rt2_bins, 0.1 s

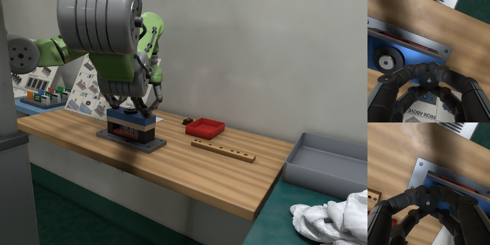R 397 -29 127, 0 0 -100, -40 91 0, 1, tips 19 -10 145, 18 8 146, -18 6 146, -18 -6 147. L 398 110 127, 0 0 -100, -32 95 0, 0, tips 20 5 146, 18 -9 146, -18 -5 145, -18 8 145. Base. Camera -312 -575 388, 82 47 -32, 51 -86 7

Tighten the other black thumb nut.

0 128 128 128 129 129 86 255 128 128 128 128 128 128 128 128 128 128 128 128 128 129 128 127 129 86 255 128 128 128 128 128 128 128 128 128 128 128 128 128 128 128
